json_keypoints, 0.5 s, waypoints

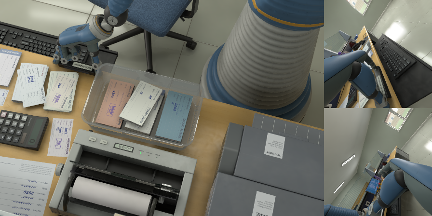R 683 -80 1098, -9 99 8, 100 9 3, 154, tips 26 -17 196, 37 167 199, 7 168 200, -22 168 194. L 740 549 779, 1 36 -93, -100 0 -1, 104, tips 27 14 197, 26 -159 199, 11 -72 101, -19 -69 90. Camera 198 1453 2350, 10 -46 -88, -96 -27 3
{"right": {"points": [693.7, -199.2, 1088.6, 596.5, -87.7, 1095.7, 769.4, -72.5, 1100.4], "thumb": [26.3, -17.3, 196.4], "index": [37.1, 167.0, 198.5], "middle": [7.0, 167.8, 199.6], "ring": [-22.1, 168.4, 193.7]}, "left": {"points": [738.3, 505.4, 891.0, 678.1, 548.9, 778.3, 801.8, 548.7, 780.0], "thumb": [26.8, 14.3, 197.3], "index": [26.4, -158.9, 199.3], "middle": [10.8, -71.7, 101.2], "ring": [-19.2, -68.9, 90.2]}}

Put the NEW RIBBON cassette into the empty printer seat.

{"right": {"points": [693.7, -199.6, 1088.6, 596.5, -88.1, 1095.6, 769.3, -72.8, 1100.6]}, "left": {"points": [727.2, 518.7, 993.5, 673.8, 562.0, 881.4, 781.6, 562.5, 882.0], "thumb": [26.5, 4.3, 200.2], "index": [27.1, -149.0, 201.4], "middle": [10.9, -71.7, 101.1], "ring": [-19.3, -69.0, 90.2]}}
